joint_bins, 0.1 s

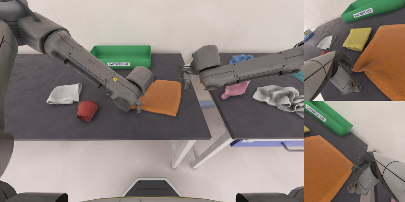R joints 93 66 -101 131 47 -65 99, 608 -172 77, 0 0 -100, 100 0 0, 43, tips 14 21 134, 25 80 135, 6 81 135, -12 81 131. L joints 105 43 -106 137 80 -84 170, 479 88 27, -10 -15 -98, -56 -81 18, 44, tips 14 -21 134, 25 -81 135, 6 -79 135, -11 -81 131. Torso joints 587. Base. Head 0 49. Camera 133 0 483, 66 0 -75, 0 -100 0

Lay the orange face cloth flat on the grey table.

128 128 128 128 128 128 128 107 128 128 128 128 128 128 128 128 128 128 128 128 128 128 128 128 128 128 128 108 128 128 128 128 129 128 128 128 128 128 128 128 128 128 128 128 128 128
